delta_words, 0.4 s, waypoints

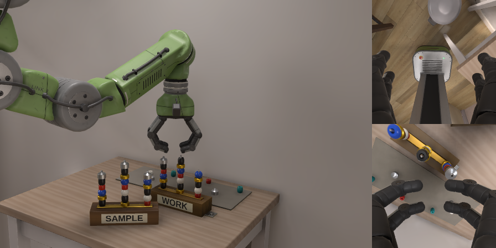R -22 309 1000, 0 100 0, -100 0 -8, 28, tips 19 -22 131, 18 22 130, -18 22 131, -18 -22 131. L -563 266 1032, 0 100 0, 98 0 18, 126, tips 18 74 147, 18 -74 147, -18 -74 147, -18 74 147. Base. Camera 1253, 1 23 97, 100 -3 0

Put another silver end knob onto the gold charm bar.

R right 80 down 38 away 28 cw 5 open 1t500500500i500500500m500500500r500500500 L right 1 tipaway 0 B500500500
